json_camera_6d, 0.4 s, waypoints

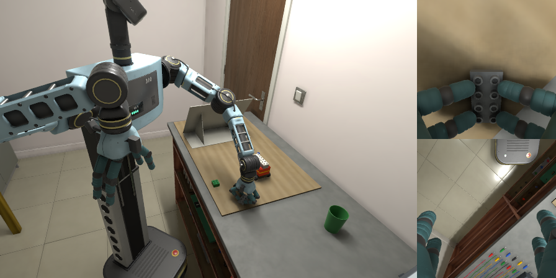R -188 89 535, -4 84 53, 46 -46 76, 112, tips 19 -66 131, 19 66 131, -19 66 131, -19 -66 131. L 164 290 1101, -4 84 54, 81 34 -47, 20, tips 18 18 108, 19 -18 108, -19 -18 108, -19 18 108. Base. Camera 1702, 4 -85 -53
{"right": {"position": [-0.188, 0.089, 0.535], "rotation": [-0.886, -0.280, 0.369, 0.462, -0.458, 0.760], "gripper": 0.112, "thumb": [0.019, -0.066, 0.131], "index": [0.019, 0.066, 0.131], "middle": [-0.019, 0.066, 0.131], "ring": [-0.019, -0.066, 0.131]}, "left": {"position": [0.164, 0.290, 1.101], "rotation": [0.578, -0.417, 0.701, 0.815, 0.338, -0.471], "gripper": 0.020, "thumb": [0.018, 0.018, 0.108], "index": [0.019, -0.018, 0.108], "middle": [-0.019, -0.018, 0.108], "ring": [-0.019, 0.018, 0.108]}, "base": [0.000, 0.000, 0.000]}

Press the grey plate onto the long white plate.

{"right": {"position": [-0.188, 0.089, 0.535], "rotation": [-0.886, -0.279, 0.370, 0.462, -0.457, 0.760], "gripper": 0.112, "thumb": [0.019, -0.066, 0.131], "index": [0.019, 0.066, 0.131], "middle": [-0.019, 0.066, 0.131], "ring": [-0.019, -0.066, 0.131]}, "left": {"position": [0.178, 0.203, 1.064], "rotation": [0.349, -0.484, 0.802, 0.936, 0.222, -0.274], "gripper": 0.005, "thumb": [0.018, 0.016, 0.108], "index": [0.019, -0.015, 0.107], "middle": [-0.019, -0.016, 0.107], "ring": [-0.019, 0.016, 0.107]}, "base": [0.000, 0.000, 0.000]}
